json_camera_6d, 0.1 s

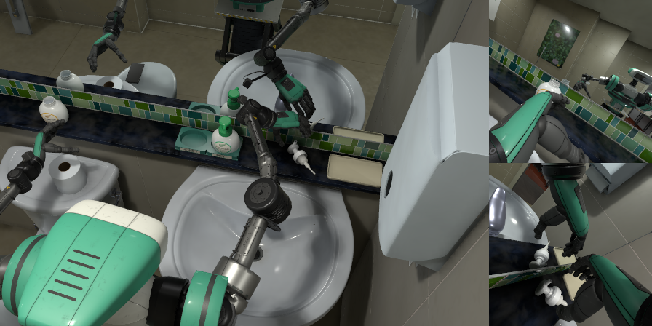R 155 -86 1558, 31 64 70, 85 -52 10, 64, tips 15 7 124, 21 86 125, 4 87 125, -13 86 122, -28 89 109. L -587 -90 1594, 76 -27 59, 52 80 -29, 96, tips 15 12 123, 21 -106 124, 4 -107 126, -13 -107 122, -27 -102 103. Base. Camera 2310, 1 -59 -80
{"right": {"position": [0.155, -0.086, 1.558], "rotation": [-0.429, -0.561, 0.708, 0.847, -0.521, 0.100], "gripper": 0.064, "thumb": [0.015, 0.007, 0.124], "index": [0.021, 0.086, 0.125], "middle": [0.004, 0.087, 0.125], "ring": [-0.013, 0.086, 0.122], "little": [-0.028, 0.089, 0.109]}, "left": {"position": [-0.587, -0.090, 1.594], "rotation": [0.394, -0.532, -0.750, 0.521, 0.801, -0.294], "gripper": 0.096, "thumb": [0.015, 0.012, 0.123], "index": [0.021, -0.106, 0.124], "middle": [0.004, -0.107, 0.126], "ring": [-0.013, -0.107, 0.122], "little": [-0.027, -0.102, 0.103]}, "base": [0.000, 0.000, 0.000]}

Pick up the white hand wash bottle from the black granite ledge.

{"right": {"position": [0.156, -0.086, 1.558], "rotation": [-0.429, -0.561, 0.708, 0.847, -0.521, 0.100], "gripper": 0.064, "thumb": [0.015, 0.006, 0.124], "index": [0.021, 0.086, 0.125], "middle": [0.004, 0.087, 0.125], "ring": [-0.013, 0.087, 0.122], "little": [-0.028, 0.089, 0.109]}, "left": {"position": [-0.638, -0.096, 1.599], "rotation": [0.388, -0.531, -0.754, 0.529, 0.798, -0.289], "gripper": 0.096, "thumb": [0.015, 0.013, 0.123], "index": [0.021, -0.106, 0.124], "middle": [0.004, -0.106, 0.126], "ring": [-0.013, -0.106, 0.122], "little": [-0.028, -0.104, 0.102]}, "base": [0.000, 0.000, 0.000]}
